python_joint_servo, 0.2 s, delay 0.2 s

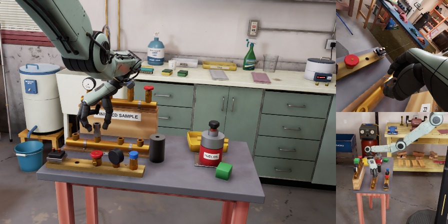R joints -11 43 40 33 -100 -117, 610 208 106, 0 0 -100, -64 77 0, 36, tips 21 28 149, 31 83 150, 8 84 149, -13 49 80. Torso joints 835. Base. Camera -210 -403 530, 87 35 -34, 39 -92 5
arm.servo_j([-0.199, 0.744, 0.696, 0.572, -1.749, -2.050])
arm.gripper.move(0.036)
arm.move_thumb(0.021, 0.028, 0.149)
arm.move_index(0.031, 0.083, 0.150)
arm.move_middle(0.008, 0.084, 0.149)
arm.move_ring(-0.013, 0.049, 0.080)
torso.move(0.835)
base.move(0.000, 0.000, 0.000)

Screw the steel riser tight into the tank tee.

arm.servo_j([-0.207, 0.779, 0.643, 0.572, -1.729, -2.051])
arm.gripper.move(0.035)
arm.move_thumb(0.020, 0.029, 0.149)
arm.move_index(0.031, 0.084, 0.150)
